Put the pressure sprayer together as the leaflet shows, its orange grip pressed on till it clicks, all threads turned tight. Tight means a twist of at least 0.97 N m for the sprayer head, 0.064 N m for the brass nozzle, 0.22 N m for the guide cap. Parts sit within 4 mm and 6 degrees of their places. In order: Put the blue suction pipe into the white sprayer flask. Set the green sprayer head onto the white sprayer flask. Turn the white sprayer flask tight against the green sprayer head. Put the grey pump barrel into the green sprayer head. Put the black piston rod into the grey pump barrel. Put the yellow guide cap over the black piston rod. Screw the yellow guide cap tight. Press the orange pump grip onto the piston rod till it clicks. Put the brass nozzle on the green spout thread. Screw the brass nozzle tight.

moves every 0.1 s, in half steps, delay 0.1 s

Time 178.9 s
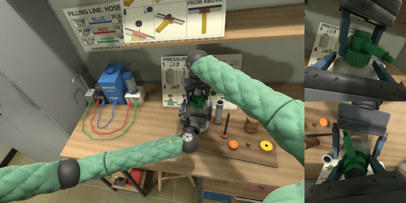C547 R526662386500600501401500483072e566587267 L526666388534500594594500466110e383661312

R497492497500392500500
R497494497502392499500e497488514
R495494498502392499500
R497494499500390500500
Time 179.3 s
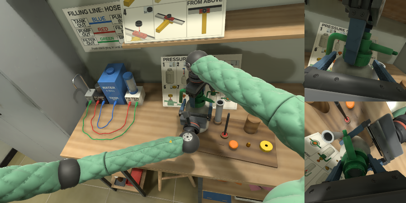C547 R526662386500600501443500418072e566583268 L526666388534500594594500466110e383662312

R497494499500408500500 L497500499
R497494499500440500500 L497506499
R497494497502468499500 L497506499
R497494497502486499500
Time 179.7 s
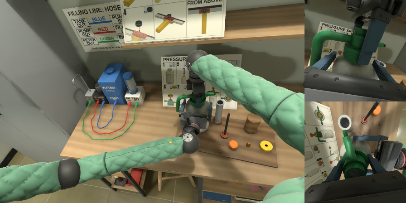C547 R526662386499600500497500400072e567582268 L526667388534501594594500466110e383661312

R497496497500494500500
L497496497
hold
hold
R497494499 L497496499500500500480
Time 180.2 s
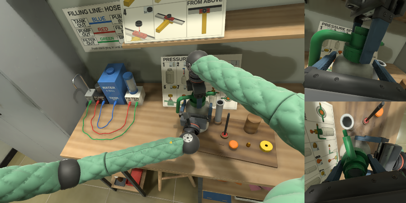C547 R526662386499600500501500400072e567582268 L526668388534501594594500466110e383662312

hold
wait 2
R497496499
R497500499 L496500500
R497502499500516500500e492504514
